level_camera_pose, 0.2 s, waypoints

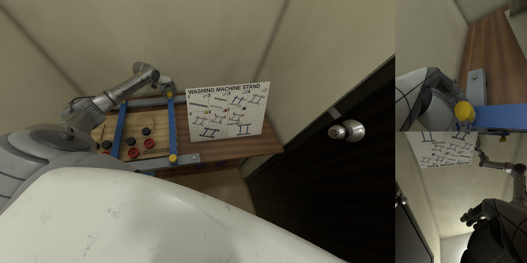R 282 526 -152, 49 -82 28, -60 -9 80, 104, tips 9 -10 133, 25 112 135, 7 113 135, -11 113 131. L -181 636 677, -1 100 0, -79 -1 -61, 27, tips 15 -29 133, 26 -73 135, 6 -72 135, -10 -43 67. Base. Camera 718, 0 85 53, 100 0 0
R570631212549418528440491580104t500500500i500500500m500500500r500500500 L455659419499600500421499439027t500500500i500500500m500500500r500500500 B500500500

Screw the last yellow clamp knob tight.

R571632212549418528440491580104 L455659419499600500404499472012t503464485i497520493m499519491r500500497
